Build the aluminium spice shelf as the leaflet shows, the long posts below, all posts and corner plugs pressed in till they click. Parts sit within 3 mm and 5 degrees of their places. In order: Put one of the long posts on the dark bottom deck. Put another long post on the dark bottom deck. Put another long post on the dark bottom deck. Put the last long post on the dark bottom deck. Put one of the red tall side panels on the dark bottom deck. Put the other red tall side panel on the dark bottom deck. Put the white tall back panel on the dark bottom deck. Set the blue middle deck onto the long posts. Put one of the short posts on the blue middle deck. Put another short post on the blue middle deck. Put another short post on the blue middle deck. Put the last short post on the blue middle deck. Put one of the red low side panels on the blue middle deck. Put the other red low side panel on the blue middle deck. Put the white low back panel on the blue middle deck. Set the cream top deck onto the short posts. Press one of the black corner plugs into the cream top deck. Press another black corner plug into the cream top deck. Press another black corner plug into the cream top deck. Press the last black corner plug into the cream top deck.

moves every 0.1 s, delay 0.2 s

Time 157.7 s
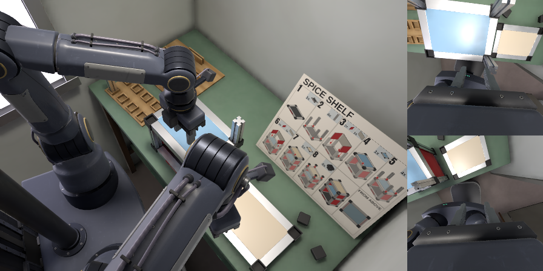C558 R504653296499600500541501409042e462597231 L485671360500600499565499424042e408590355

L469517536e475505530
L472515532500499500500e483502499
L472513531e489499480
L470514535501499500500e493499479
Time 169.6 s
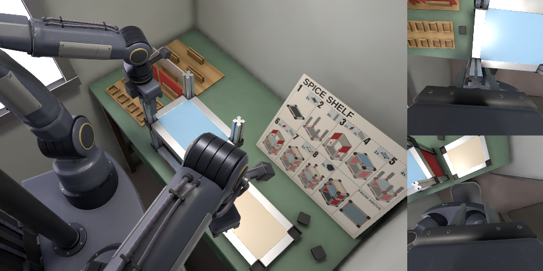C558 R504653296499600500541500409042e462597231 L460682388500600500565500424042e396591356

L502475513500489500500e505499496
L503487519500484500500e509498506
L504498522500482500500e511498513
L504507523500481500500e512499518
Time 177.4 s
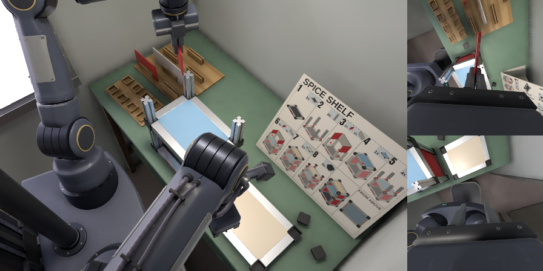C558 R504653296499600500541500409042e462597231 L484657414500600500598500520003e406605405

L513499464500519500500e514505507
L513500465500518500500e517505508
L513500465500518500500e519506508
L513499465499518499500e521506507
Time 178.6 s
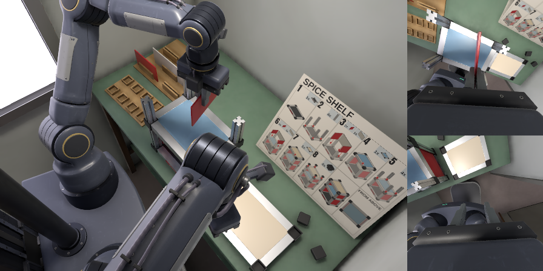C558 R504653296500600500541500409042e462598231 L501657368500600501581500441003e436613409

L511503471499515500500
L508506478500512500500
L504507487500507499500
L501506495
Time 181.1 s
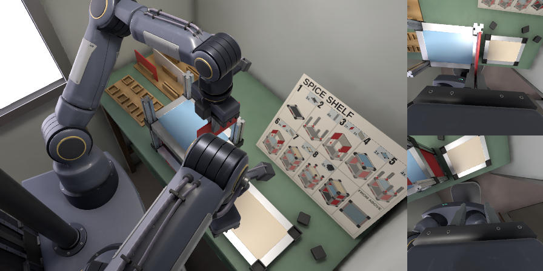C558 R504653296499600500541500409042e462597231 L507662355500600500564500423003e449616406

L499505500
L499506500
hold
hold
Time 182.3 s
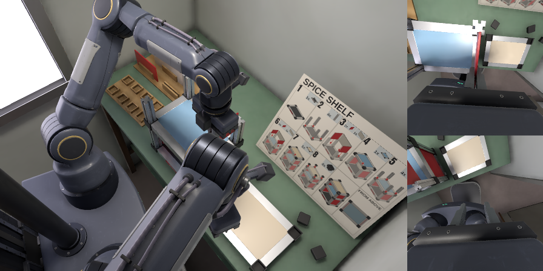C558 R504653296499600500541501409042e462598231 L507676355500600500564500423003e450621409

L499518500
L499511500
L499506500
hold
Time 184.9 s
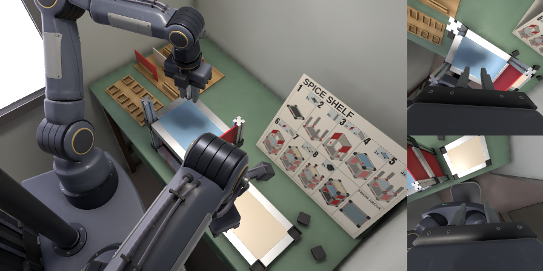C558 R504653296499600500541501409042e462597231 L488670391500600500593500463026e411610411

L474501546501482501500e475492486
L476506544501482500500e480494488
L477515542501483500500e485499494
L477523541500483500500
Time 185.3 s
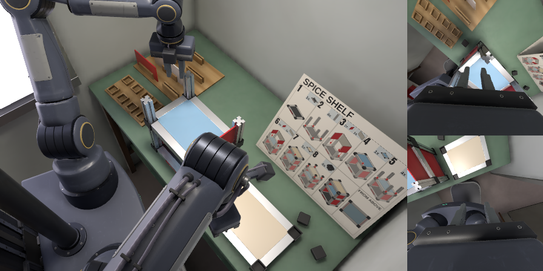C558 R504653296499600500541500409042e462597231 L478670411500600500599500490026e399606406

L478528540500484500500
L478530539500484500500
L478530538501484500500e492511512
L479529538501484500500e492514515
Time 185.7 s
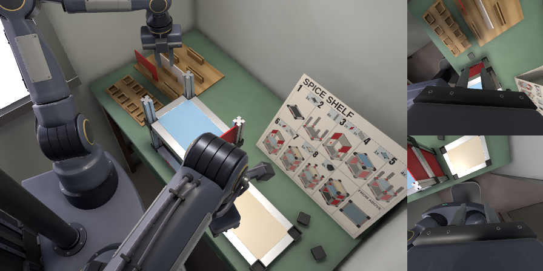C558 R504653296499600500541500409042e462597231 L469680428500600499599500515026e395608407

L479530538501484500500e494516516
L479530538501485500500
L478531539500484500500
L479530538500484500500
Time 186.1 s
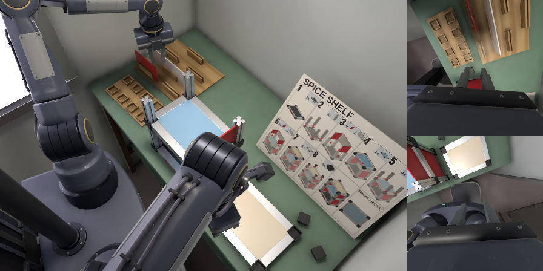C558 R504653296499600500541500409042e462597231 L460693445500600500593500537026e392615414

L479530538501484500500e495522518
L480528537501485500500e495523518
L482525532501487500500e497520515
L486520525501490500500e499516511
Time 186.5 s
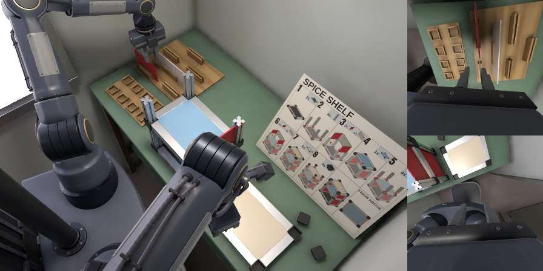C558 R504653296500600500541500409042e462597231 L452707462500600500582500558026e390624422

L491512515501494500500
L495505507500496500500
L498500502
hold
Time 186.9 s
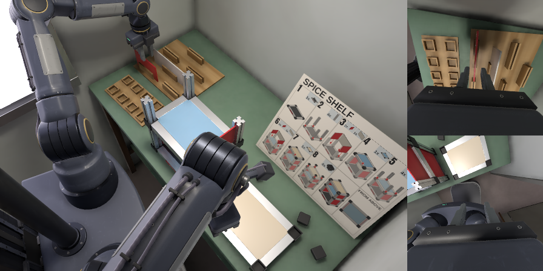C558 R504653296500600500541500409042e462597231 L447714472500600500573500568026e390629425

hold
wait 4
L501499498
hold
L500499498
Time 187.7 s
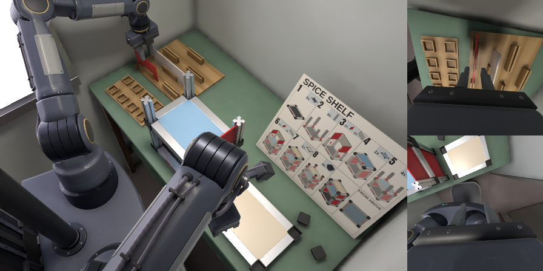C558 R504653296500600500541500409042e462597231 L446715472500600500573500569026e390629425

hold
hold
hold
Le507491496
Le515483493
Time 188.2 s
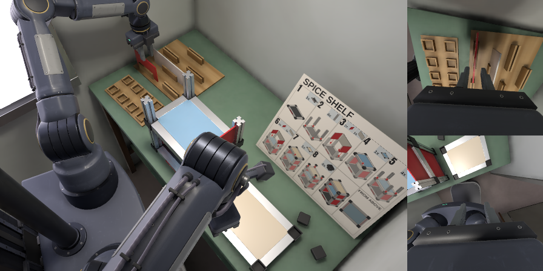C558 R504653296500600500541500409042e462597231 L447715472500600500573500569026e390629425

Le518481491
Le518483492
Le519484491
Le518486492
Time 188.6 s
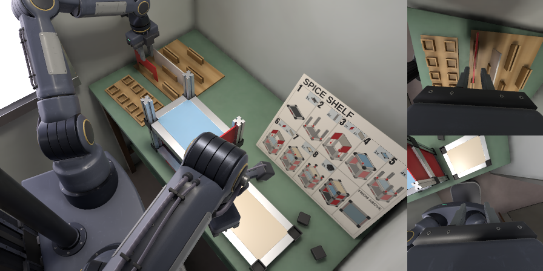C558 R504653296500600500541500409042e462597231 L447715472500600500573500569026e397622422

Le518488492
Le518489493
Le518491493
Le517492493
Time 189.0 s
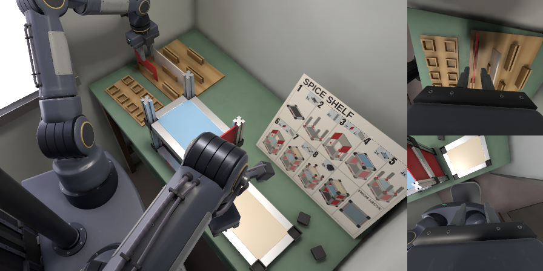C558 R504653296500600500541500409042e462597231 L447715472500600500573500569026e405617419

Le517492493
Le517493494
Le518494493
Le518495493
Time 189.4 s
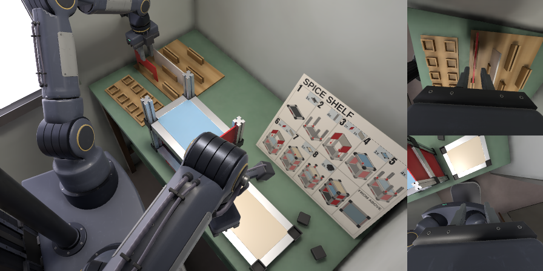C558 R504653296500600500541500409042e462597231 L447715472500600500573500569026e412613416

Le517495494
Le518496494
hold
Le507499497
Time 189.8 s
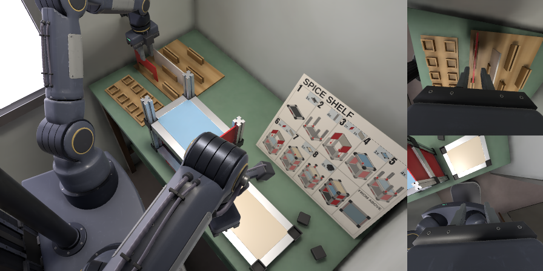C558 R504653296500600500541500409042e462597231 L447715472500600500573500569026e420611413

hold
hold
hold
L498506499
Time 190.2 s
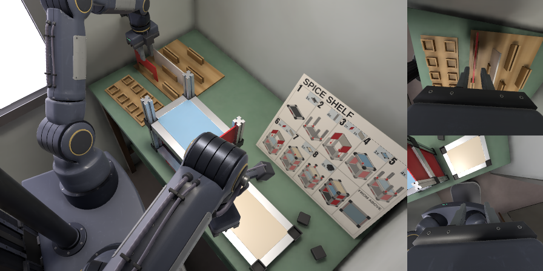C558 R504653296500600500541500409042e462597231 L447715472500600500573500569026e421611412

L498513498
L498522498
L499526498501500500500
L499523499
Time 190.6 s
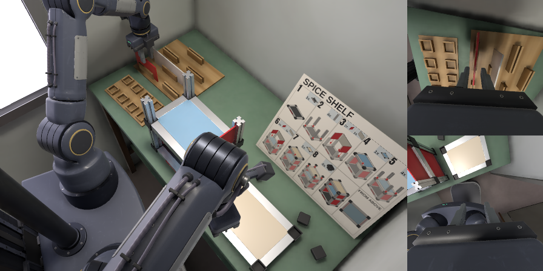C558 R504653296499600500541500409042e462597231 L446720471500600500573500569026e422613414

L499515499
L499507499
hold
hold
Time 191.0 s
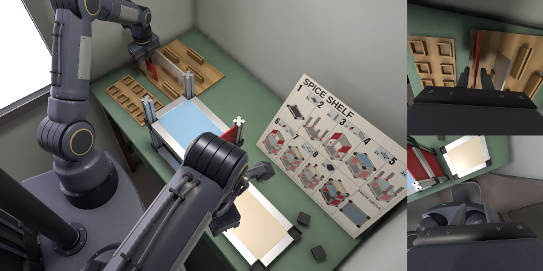C558 R504653296500600500541500409042e462597231 L446728471500600500573500569026e424616417

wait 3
L500499500
hold
L499499500
hold
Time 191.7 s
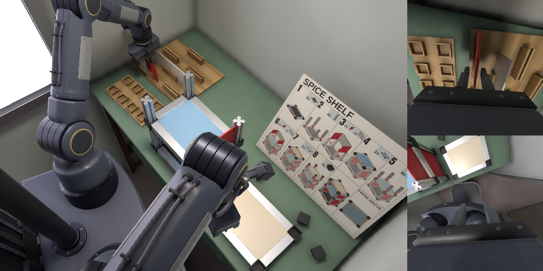C558 R504653296500600500541500409042e462597231 L446728471500600500573500569026e424616417

hold
L500499499500500500474
hold
hold
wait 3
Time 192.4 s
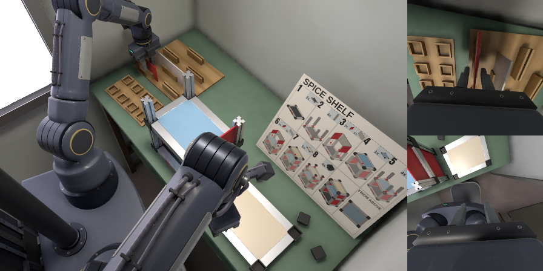C558 R504653296500600500541500409042e462597231 L446728472500600500573500569021e424617417

hold
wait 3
L499498499
L499493499
L499487499
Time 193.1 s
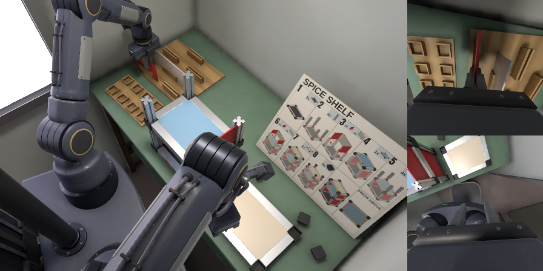C558 R504653296500600500541500409042e462597231 L446728472500600500573500569003e424616417

L500477498
L500470497500502500500
L502466492500505500500
L504469485500509500500
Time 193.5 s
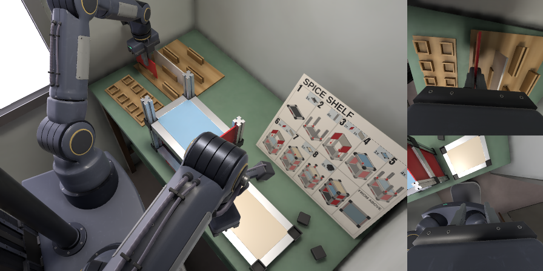C558 R504653296500600500541500409042e462597231 L446719471500600500573500568003e422612413

L508470477500513500500
L509472473500516500500
L510474471500518500500
L510474470500518500500
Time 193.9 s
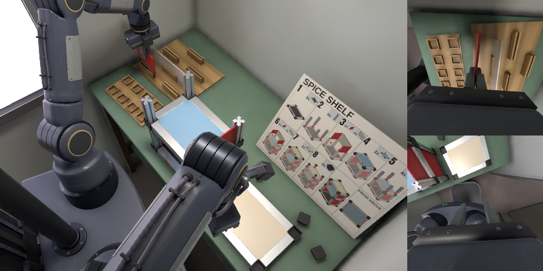C558 R504653296499600500541500409042e462597231 L449707463500600501584500554003e418605405

L509474470499518500500
L509474469499519500500
L510474470500519500500
L510474470500518500500
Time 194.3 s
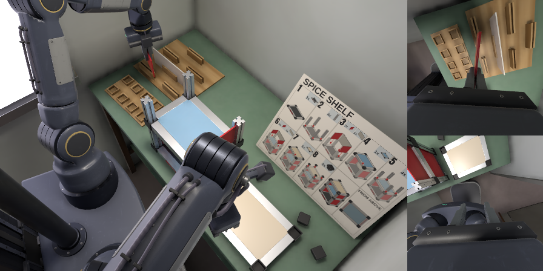C558 R504653296499600500541500409042e462597231 L453696450500600500596500529003e411599396

L509474470500518501500
L509474470500519500500
L509475470499518500500
L510475470499518500500
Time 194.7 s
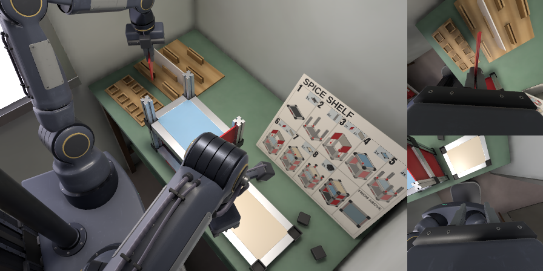C558 R504653296499600500541500409042e462597231 L457685438500600501600500502003e405596388

L510474470500518500500
L510474470500519500500
L509475470500519500500
L510474470499519500500
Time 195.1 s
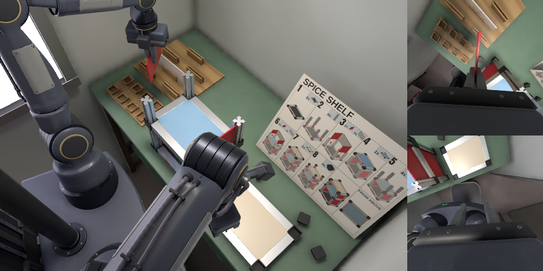C558 R504653296499600500541500409042e462597231 L462675425500600501597500475003e399595383

L509474470499518501500
L509475471500518500500
L510476470500518500500
L510479470500518500500
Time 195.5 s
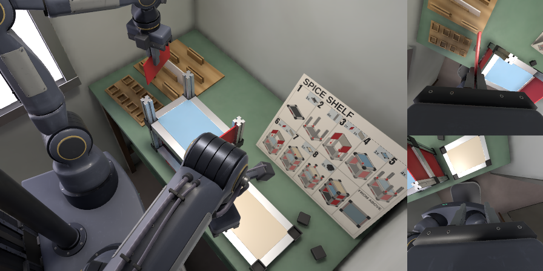C558 R504653296499600500541500409042e462597231 L466664413500600500586500450003e395595381

L509486472500518500500
L508493474499517500500
L507501479499513500500
L505506485500509500500
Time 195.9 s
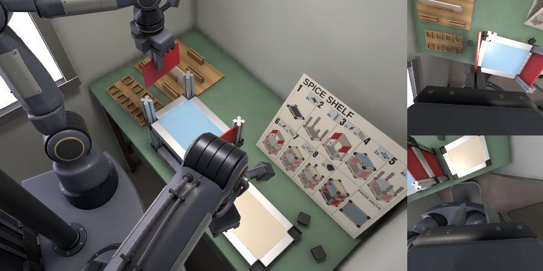C558 R504653296500600500541500409042e462597231 L470658401500600500570500429003e394595381

L502507492
L500505497
L499503499
hold
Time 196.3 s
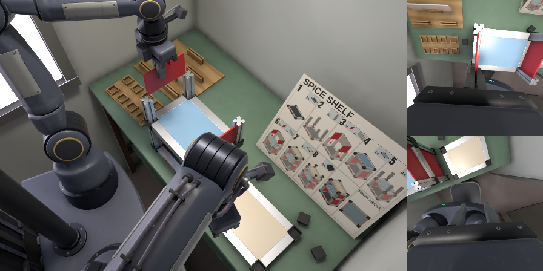C558 R504653296499600500541500409042e462597231 L471660397500600501564501423003e395595381

hold
hold
L499499500500501500500
hold
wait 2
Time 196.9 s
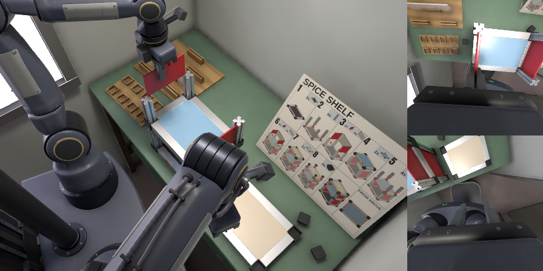C558 R504653296499600500541500409042e462597231 L471661397500600500564500423003e395595381

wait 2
L500501499
L501504499
L501505499
L500504500
L499505500
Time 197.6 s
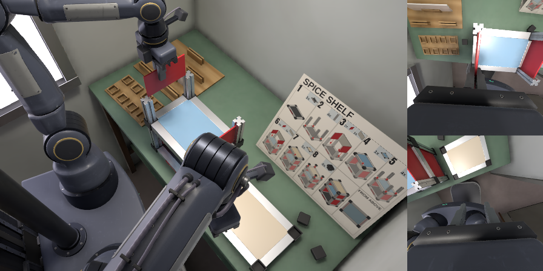C558 R504653296499600500541500409042e462597231 L472662397500600500564501423003e396595381

L499506499
hold
hold
hold
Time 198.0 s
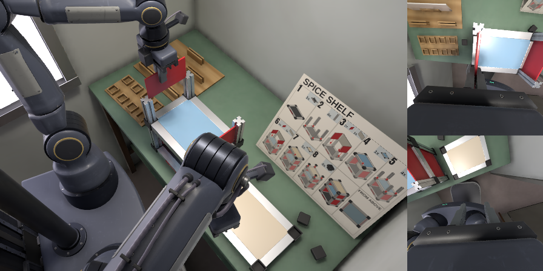C558 R504653296500600500541500409042e462597231 L472664397500600501564501423003e396595382

L499506500
L499514500
L499523499
L500529499
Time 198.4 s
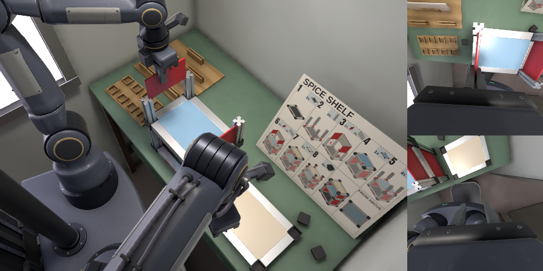C558 R504653296500600500541500409042e462597231 L471667397500600500564501423003e396595382

L500532500
L499530500
L499525499
L499517499
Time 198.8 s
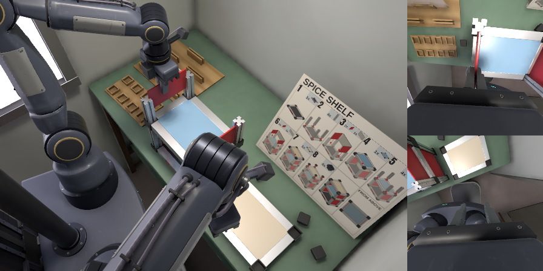C558 R504653296500600500541500409042e462597231 L472679397500600500564501423003e400595383

L499511499
L499506499
hold
hold
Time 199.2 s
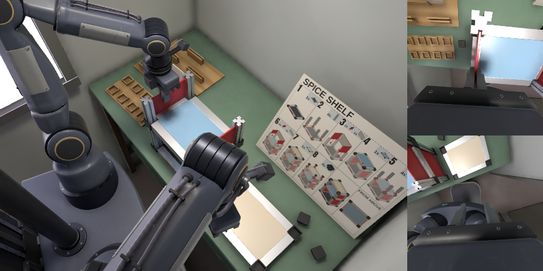C558 R504653296500600500541500409042e462597231 L471686397500600500564500423003e402595384

L500500500
hold
L500500500500500500523
hold
L499500499
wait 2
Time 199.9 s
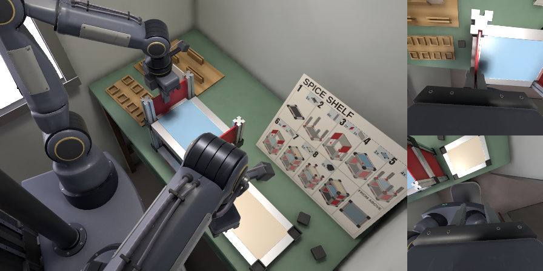C558 R504653296500600500541500409042e462597231 L472686397500600501564501423004e402595384

hold
L499498500
L499492500
L500485500
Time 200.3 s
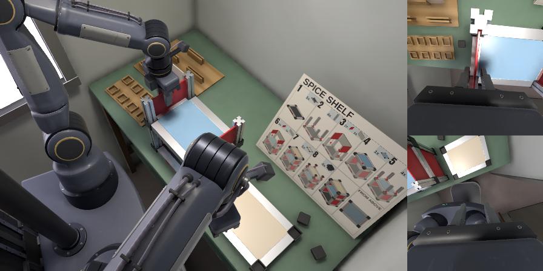C558 R504653296499600500541500409042e462597231 L472687397500600501564501423026e402595384

L500476502500498500500
L500469505500496500500
L499472511500491500500
L500481517500487500500
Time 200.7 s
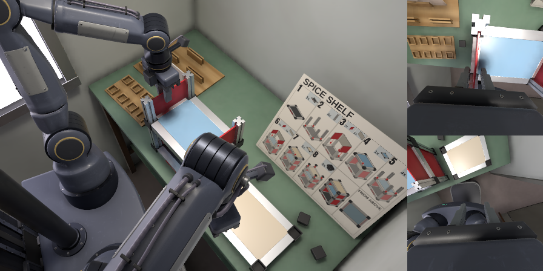C558 R504653296499600500541500409042e462597231 L472679398500600501566500424026e399595383

L501492523500484500500
L501499525500482500500
L501506526500481500500
L501511525500482500500
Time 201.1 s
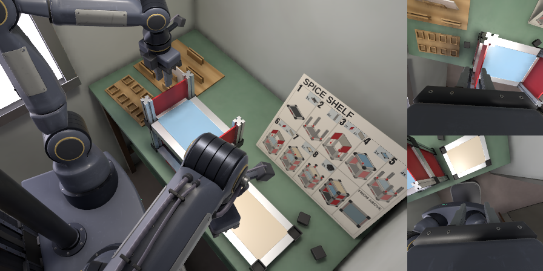C558 R504653296500600500541500409042e462597231 L472672406500600500579500439026e400595384

L501515525500482500500
L500518525500482500500
L500519524501482500500
L501520524501481499500
